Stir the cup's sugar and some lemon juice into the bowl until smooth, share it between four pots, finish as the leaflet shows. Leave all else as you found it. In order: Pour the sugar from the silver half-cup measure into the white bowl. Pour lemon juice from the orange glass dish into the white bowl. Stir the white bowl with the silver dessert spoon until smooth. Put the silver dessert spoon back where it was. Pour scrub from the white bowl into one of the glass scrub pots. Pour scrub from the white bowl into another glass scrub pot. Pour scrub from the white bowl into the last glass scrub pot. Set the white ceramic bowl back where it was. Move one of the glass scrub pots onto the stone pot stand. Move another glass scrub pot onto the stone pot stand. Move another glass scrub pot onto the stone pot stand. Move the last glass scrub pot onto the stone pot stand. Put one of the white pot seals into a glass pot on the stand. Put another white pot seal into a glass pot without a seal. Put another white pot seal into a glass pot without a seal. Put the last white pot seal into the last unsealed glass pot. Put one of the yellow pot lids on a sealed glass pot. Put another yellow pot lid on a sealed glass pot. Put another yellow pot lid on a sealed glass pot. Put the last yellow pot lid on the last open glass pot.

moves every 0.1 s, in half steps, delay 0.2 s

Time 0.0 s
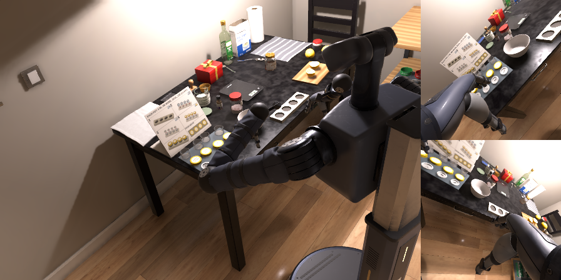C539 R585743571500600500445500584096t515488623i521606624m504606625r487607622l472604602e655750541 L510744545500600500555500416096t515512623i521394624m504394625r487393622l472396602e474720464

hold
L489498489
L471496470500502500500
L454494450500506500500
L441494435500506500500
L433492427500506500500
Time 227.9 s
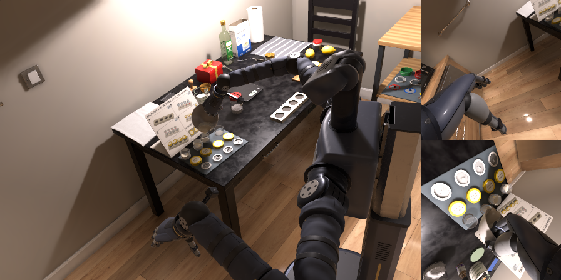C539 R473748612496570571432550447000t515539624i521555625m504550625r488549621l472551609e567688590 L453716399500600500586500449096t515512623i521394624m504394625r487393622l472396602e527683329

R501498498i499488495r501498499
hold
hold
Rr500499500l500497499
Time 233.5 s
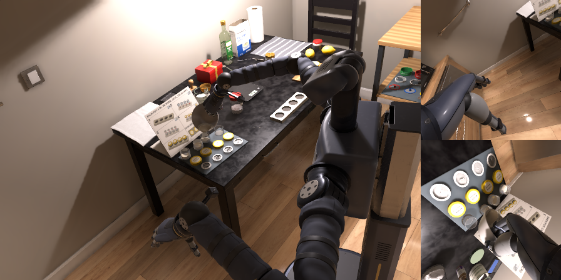C539 R473748612495571570431549446000t515539624i521555625m504550625r488549621l472551609e568688590 L452716399500600500586500449096t515512623i521394624m504394625r487393622l472396602e527683329

R534474534496488499500
R543480545495486497500
R546494550493486498500
R544506548493486498500
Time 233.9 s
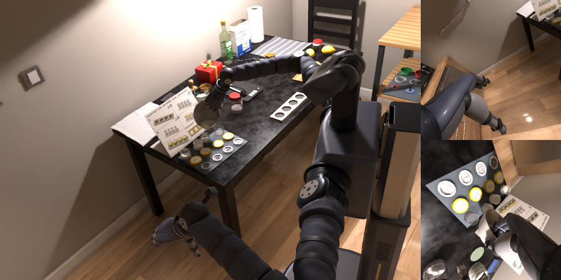C539 R477745616492572569435549441000t515539624i521555625m504550625r488549621l472551609e572688592 L452716399500600500586500449096t515512623i521394624m504394625r487393622l472396602e527683329

R534516536495488497500
R523516523498492499500
R511508511
R503500503500498500500
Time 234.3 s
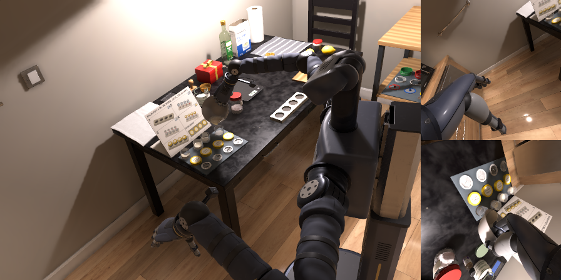C539 R486746626487575564443548433000t515539624i521556625m504550625r488549621l472551609e579690593 L453716399500600500586500449096t515512623i521394624m504394625r487393622l472396602e527683329

hold
hold
hold
hold
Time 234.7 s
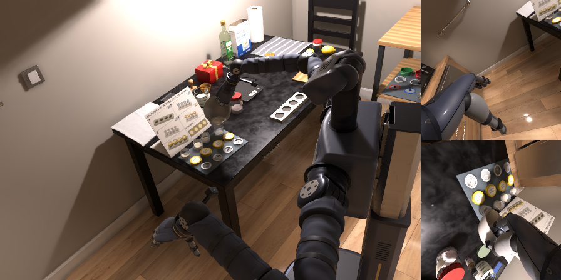C539 R487747628486576564445548432000t515539624i521556625m504550625r488549621l472551609e579690593 L452716399500600500586500449096t515512623i521394624m504394625r487393622l472396602e527683329

hold
hold
hold
hold
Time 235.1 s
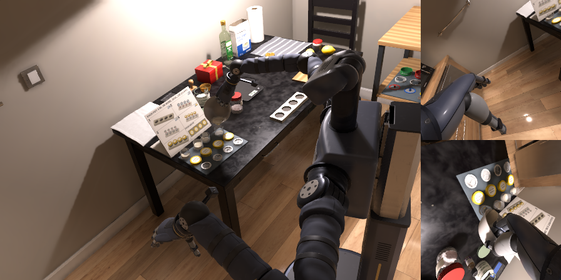C539 R487747628486576564445548432000t515539624i521555625m504550625r488549621l472551609e579690593 L452716399500600500586500449096t515512623i521394624m504394625r487393622l472396602e527683329

hold
hold
hold
R500502492514502498500
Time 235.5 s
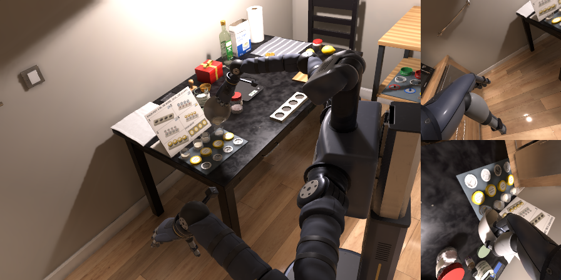C539 R487747628486576564445548432000t515539624i521555625m504550625r488549621l472551609e579690593 L452716399500600500586500449096t515512623i521394624m504394625r487393622l472396602e527683329

R498506484528504495500
R496502478531506494500m500494497r500499500l502496499e493484498
R496496476531506494500
R494494479533508493500
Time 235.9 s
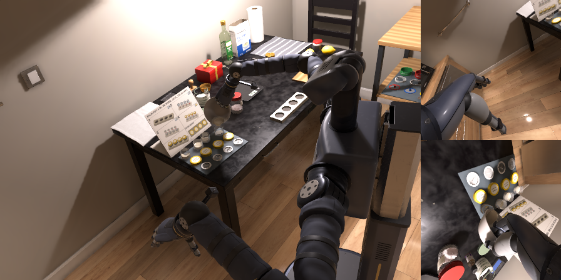C539 R487748626489569571445556438000t515539624i521555625m504550625r488549621l472551609e579690593 L453716399500600500586500449096t515512623i521394624m504394625r487393622l472396602e527683329

R494496479535508493500
R494494477537510492500
R496494476537512492500
R493492473538512494500
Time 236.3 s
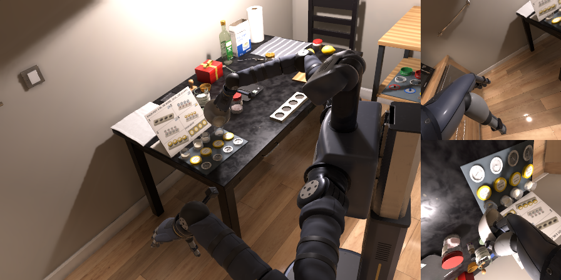C539 R486747622498546589446574460000t515539624i521555625m504550625r488550622l473551609e573687592 L453716399500600500586500449096t515512623i521394624m504394625r487393622l472396602e527683329

R492494471538512494500
R492496471538512496500i499488495r501497499l501497498
R494500470538512496500e440502475
R494500470538512496500
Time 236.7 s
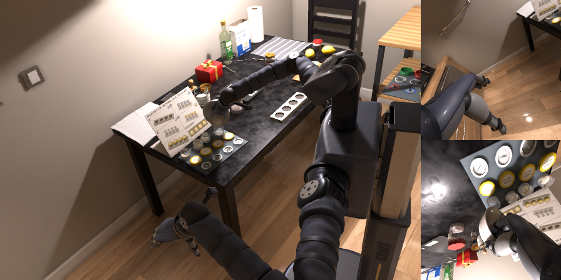C539 R485745617509520598448584488000t515539624i521555624m504550625r488550622l473551609e562687588 L452716399500600500586500449096t515512623i521394624m504394625r487393622l472396602e527683329

R493500473536510497500
R497502482522506498500
R500500494
hold
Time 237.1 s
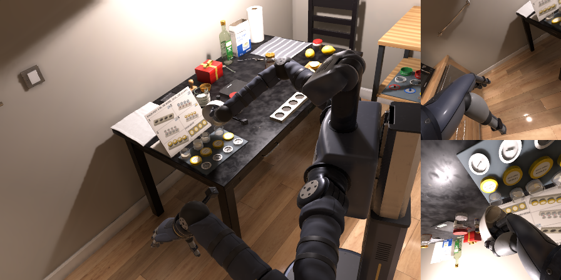C539 R484744611516495599450586512000t515539624i522555624m504550625r488549622l473550608e552689584 L452716399500600500586500449096t515512623i521394624m504394625r487393622l472396602e527683329

hold
R500498500502500499500
Ri499489496l499498499
R499498498
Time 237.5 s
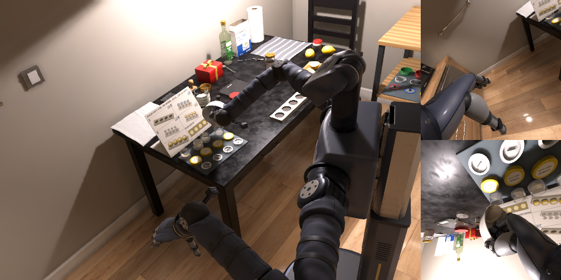C539 R484744611517492598450585515000t515539624i522555624m504550625r488549622l473550608e551689583 L453716399500600500586500449096t515512623i521394624m504394625r487393622l472396602e527683329

hold
hold
hold
hold
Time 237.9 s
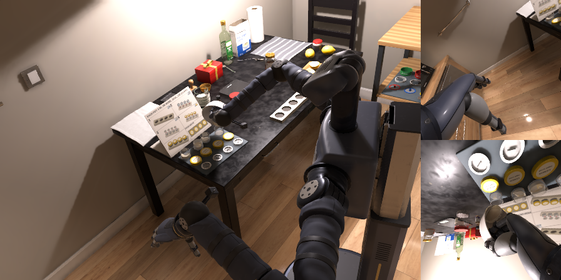C539 R484744611517491598451586516000t515539624i522555625m504550625r488549622l473550608e551689583 L452716399500600500586500449096t515512623i521394624m504394625r487393622l472396602e527683329

hold
hold
hold
hold
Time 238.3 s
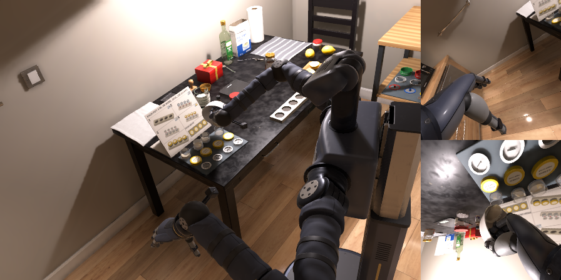C539 R484744610517491598451586516000t515539624i522555625m504550625r488549622l473550608e551689583 L452716399500600500586500449096t515512623i521394624m504394625r487393622l472396602e527683329

hold
hold
R502502491514490498500
R502504483528482497500
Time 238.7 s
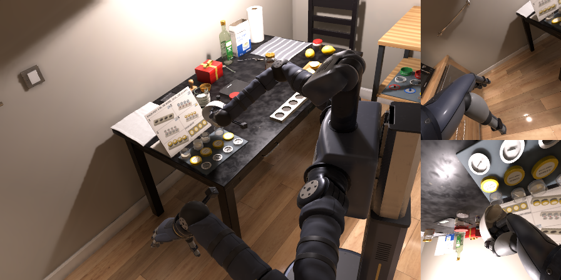C539 R484744610517491598451586516000t515539624i522555625m504550625r488549622l473550608e551689583 L452716399500600500586500449096t515512623i521394624m504394625r487393622l472396602e527683329

R500504485520486499500
Rm501493496l499498500
R502498499502500499500
R502498501
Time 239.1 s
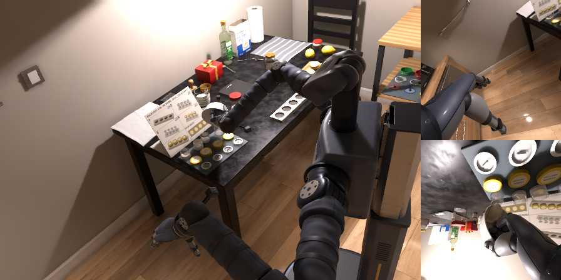C539 R483744608508479597450584522000t515539624i522554625m504550625r488549622l473550608e550690582 L452716399500600500586500449096t515512623i521394624m504394625r487393622l472396602e527683329

hold
hold
hold
hold
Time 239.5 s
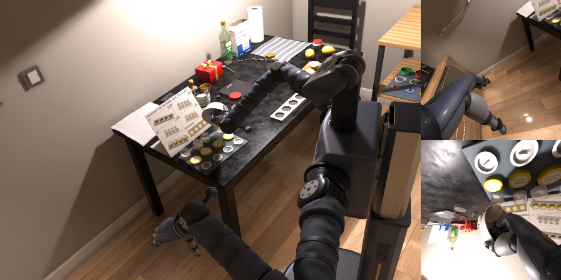C539 R483744608508478597451584523000t515539624i522554625m504550625r488549622l473550609e550690582 L452716399500600500586500449096t515512623i521394624m504394625r487393622l472396602e527683329

hold
hold
hold
R500500500508498506500
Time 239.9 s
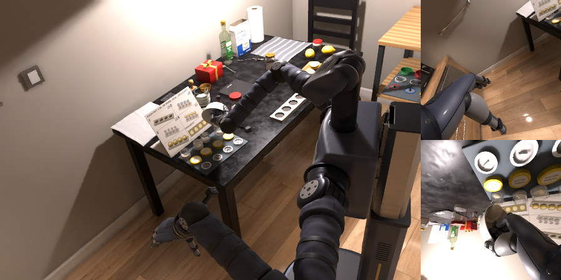C539 R483744608508478597451584523000t515539624i522554625m504550625r488549622l473550609e550690582 L452716399500600500586500449096t515512623i521394624m504394625r487393622l472396602e527683329

R500502500515496509500
R501502498512496505500
R499500498505498503500
hold
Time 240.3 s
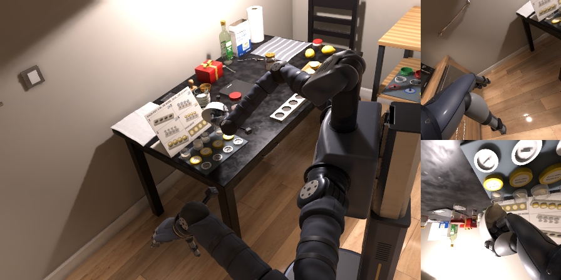C539 R483744608507474596448581526000t515539624i522554624m504550625r488549622l473550609e549691582 L452716399500600500586500449096t515512623i521394624m504394625r487393622l472396602e527683329

hold
R502498499t497526488r500497499l498498499
hold
hold
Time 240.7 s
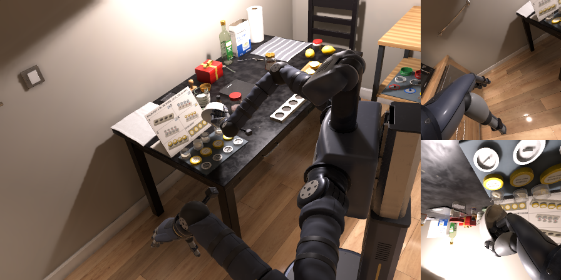C539 R483744608507472596447580527000t515539624i522554624m504550625r488549622l473550609e549692582 L452716399500600500586500449096t515512623i521394624m504394625r487393622l472396602e527683329

hold
hold
hold
hold
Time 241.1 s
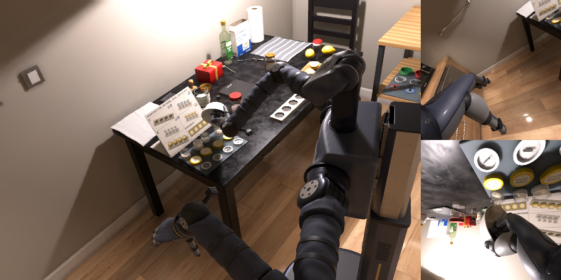C539 R483744608507472596447581527000t515539624i522554624m504550625r488549622l473550608e549692582 L452716399500600500586500449096t515512623i521394624m504394625r487393622l472396602e527683329

hold
hold
hold
R500498500
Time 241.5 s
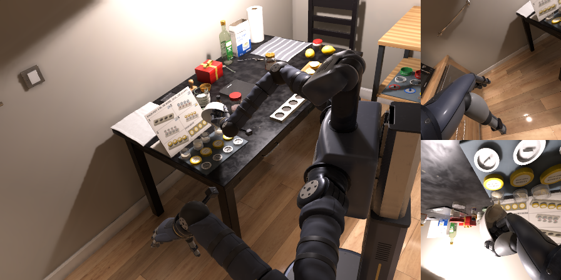C539 R483744608507472596447581527000t515539624i522554624m504550625r488549622l473550608e549692582 L452716399500600500586500449096t515512623i521394624m504394625r487393622l472396602e527683329

hold
hold
hold
hold
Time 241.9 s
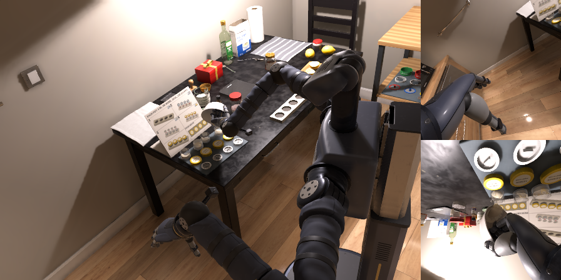C539 R483744608507472596447580527000t515539624i522554624m504549625r488549622l473550608e549692582 L452716399500600500586500449096t515512623i521394624m504394625r487393622l472396602e527683329

hold
hold
R501498498495502497500t498527488i499490496r500498499l497499500
R501496498490502494500
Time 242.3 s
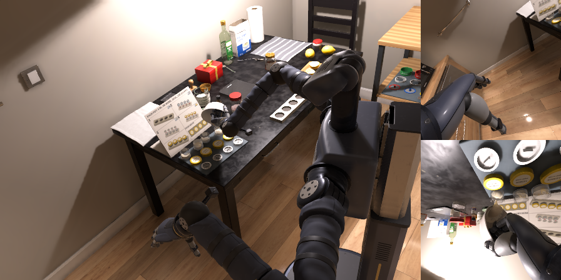C539 R483744608507472596447581527000t515539624i522554624m504550625r488549622l473550608e549692582 L452716399500600500586500449096t515512623i521394624m504394625r487393622l472396602e527683329

R499496498493500496500
R500496500498500499500
hold
hold
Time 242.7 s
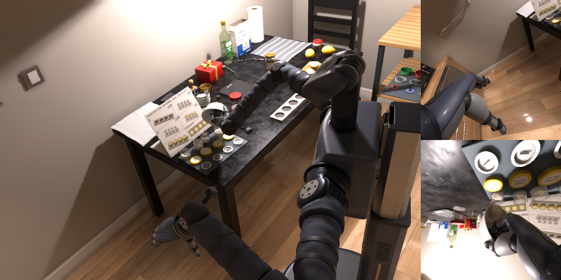C539 R483744608506476597450584524000t515539624i522554624m504550625r488549622l473550608e550691582 L453716399500600500586500449096t515512623i521394624m504394625r487393622l472396602e527683329

hold
hold
hold
R501500502507500502500
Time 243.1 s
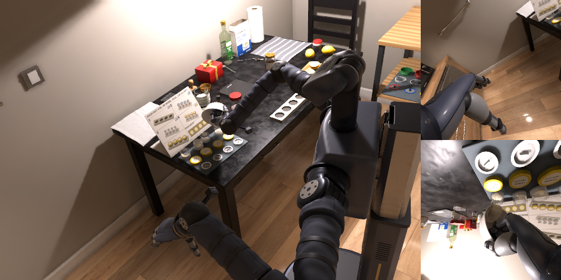C539 R483744608507477597450584524000t515539624i522554624m504550625r487549622l473550609e550691582 L452716399500600500586500449096t515512623i521394624m504394625r487393622l472396602e527683329

R501500502511500503500
hold
hold
hold
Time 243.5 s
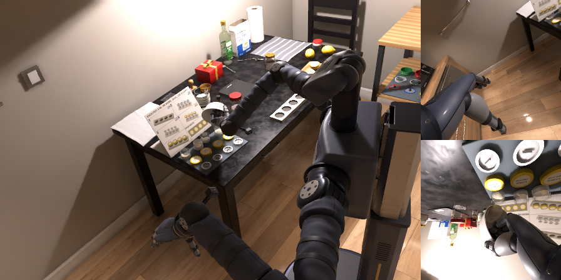C539 R483744608507473596450582527000t515539624i522554624m504550625r487549622l473550609e549692582 L452716399500600500586500449096t515512623i521394624m504394625r487393622l472396602e527683329

hold
hold
R500498500496498501500
R502498499492498500500
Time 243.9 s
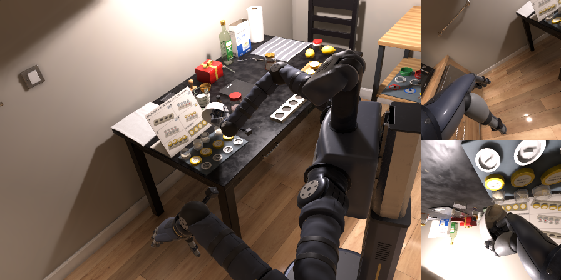C539 R483744608507472596450582527000t515539624i522554624m504550625r487549622l472550609e549692582 L453716399500600500586500449096t515512623i521394624m504394625r487393622l472396602e527683329

R502496499494498500500
hold
R500498500m500494497r501497498
hold
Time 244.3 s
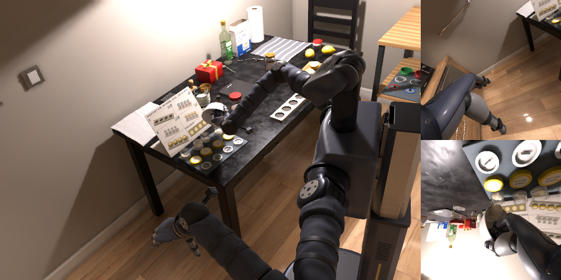C539 R483744608505476597450583523000t515539624i522554624m504550625r487549622l472550609e550691583 L453716399500600500586500449096t515512623i521394624m504394625r487393622l472396602e527683329

hold
hold
hold
R505494519476496502500
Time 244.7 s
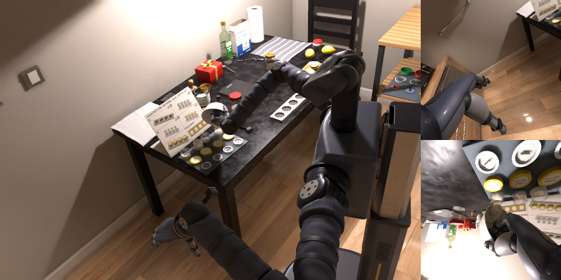C539 R483744608505476597450583523000t515539624i522554625m503550625r488549622l472550609e550691583 L452716399500600500586500449096t515512623i521394624m504394625r487393622l472396602e527683329

R508492537451490503500
R514492546441486505500
R514496544442484507500
R511500541442482509500
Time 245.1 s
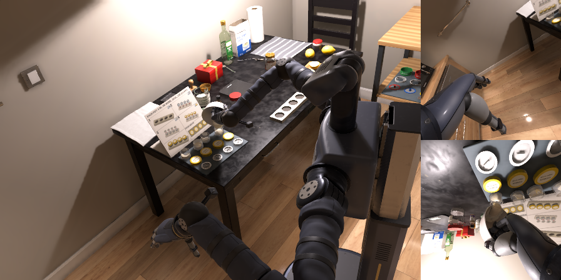C539 R484745612502494600449586506000t515539624i522554625m503550625r488549622l472550609e558688587 L452716399500600500586500449096t515512623i521394624m504394625r487393622l472396602e527683329

R510504537443480511500
R509502535443482513500
R511502534445484512500
R509500533448488514500
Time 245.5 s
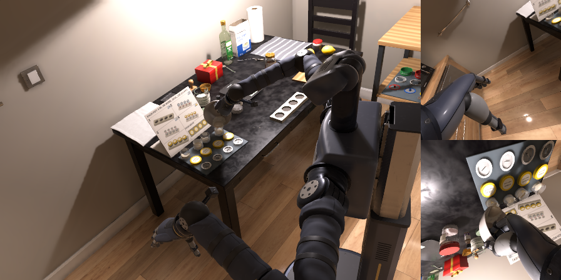C539 R486747621487541590446573459000t515539624i522555625m503549625r488549622l472551609e581687593 L452716399500600500586500449096t515512623i521394624m504394625r487393622l472396602e527683329

R507500527452492513500
R502500516472494510500
hold
R502498499498500501500
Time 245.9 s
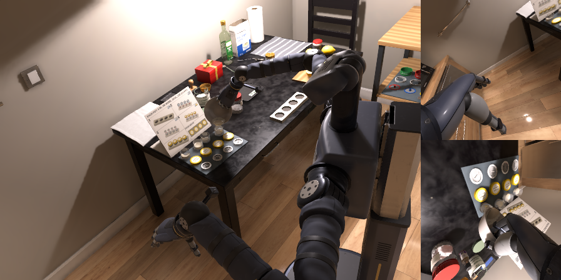C539 R487748627476567570445550434000t515539624i522555625m503549625r488549622l472551609e586689594 L453716399500600500586500449096t515512623i521394624m504394625r487393622l472396602e527683329

hold
hold
R499498498
Rt497526487l499497499
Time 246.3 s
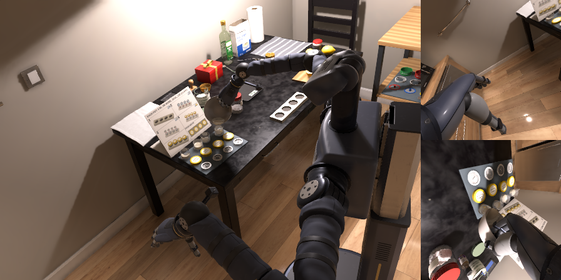C539 R487748627474570567445546431000t515539624i522555625m503549625r488549622l472551609e586690594 L452716399500600500586500449096t515512623i521394624m504394625r487393622l472396602e527683329

hold
hold
hold
hold
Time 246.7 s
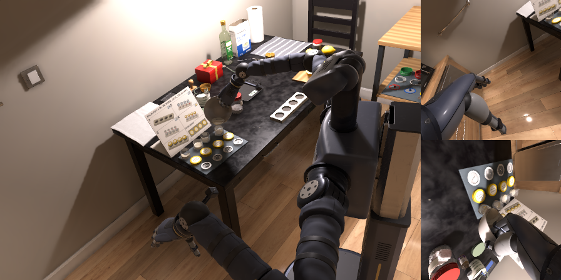C539 R487749627474570567445547431000t515539624i522555625m503549625r488549622l472551609e586690594 L452716399500600500586500449096t515512623i521394624m504394625r487393622l472396602e527683329

hold
Rt496526488i498488495m502493496r500498499l500497499
hold
hold
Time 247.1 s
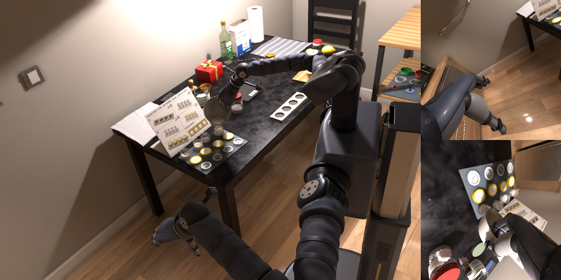C539 R487749627474570567445547431000t515539624i522555625m503549625r488549622l472551609e586690594 L452716399500600500586500449096t515512623i521394624m504394625r487393622l472396602e527683329

Rm500495497
hold
hold
hold
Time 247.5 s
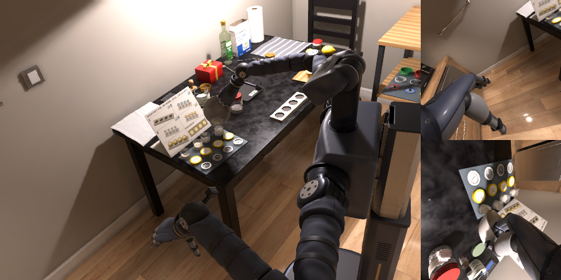C539 R487749627474570567445547431000t515540624i520556625m505550625r488549621l472551609e586690594 L452716399500600500586500449096t515512623i521394624m504394625r487393622l472396602e527683329

hold
hold
hold
hold
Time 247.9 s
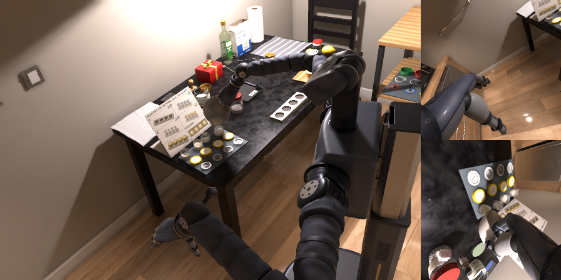C539 R487749627474570567445547431000t515540624i520556625m505550625r488549621l471551609e586690594 L452716399500600500586500449096t515512623i521394624m504394625r487393622l472396602e527683329

hold
hold
hold
hold
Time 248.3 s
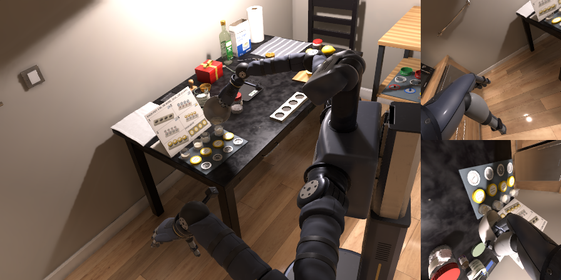C539 R487749627474570567445547431000t515540624i520556625m505550625r488549621l471551609e586690594 L452716399500600500586500449096t515512623i521394624m504394625r487393622l472396602e527683329

hold
hold
hold
hold
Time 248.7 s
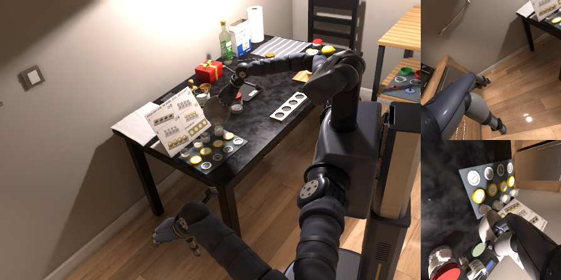C539 R487749627474570567445547431000t515540624i520556625m505550625r488549621l471551609e586690594 L452716399500600500586500449096t515512623i521394624m504394625r487393622l472396602e527683329

Rt496525488i500487494m500494497l501497499
hold
hold
hold
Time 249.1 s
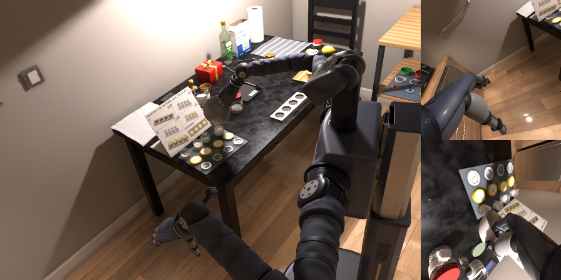C539 R487749627474570567445547431000t515540624i519556625m504550625r488549621l472551609e586690594 L452716399500600500586500449096t515512623i521394624m504394625r487393622l472396602e527683329

hold
hold
hold
hold
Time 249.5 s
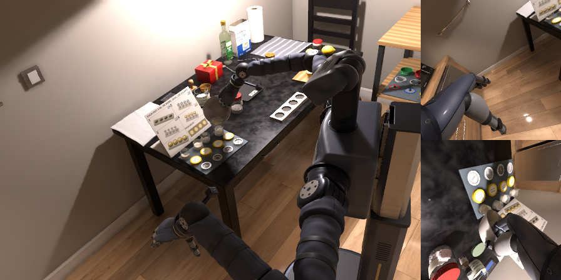C539 R487749627474570567445547431000t514540624i519556625m504550625r488549621l472551609e586690594 L452716399500600500586500449096t515512623i521394624m504394625r487393622l472396602e527683329

hold
hold
hold
hold
